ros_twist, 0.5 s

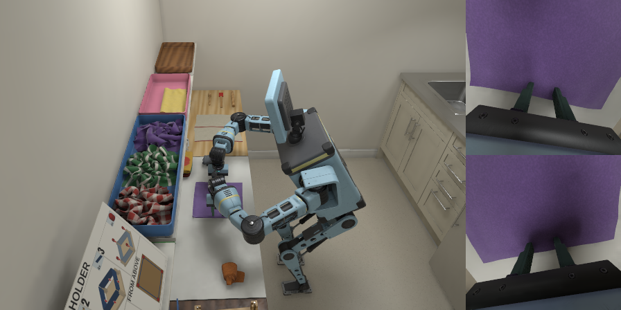R 510 -109 16, -1 1 -100, 100 -4 -1, 40. L 517 120 16, -1 -1 -100, -100 3 1, 39. Base. Camera 524 1316 1348, -5 -78 -62, -100 5 2

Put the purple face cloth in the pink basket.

right_twist: {linear: {x: 0.000, y: 0.000, z: -0.002}, angular: {x: 0.00, y: 0.00, z: -0.01}}
right_gripper: {position: 0.034}
left_twist: {linear: {x: 0.000, y: 0.000, z: -0.002}, angular: {x: 0.00, y: 0.00, z: 0.00}}
left_gripper: {position: 0.035}
cmd_vel: {linear: {x: 0.000, y: 0.000}, angular: {z: 0.000}}
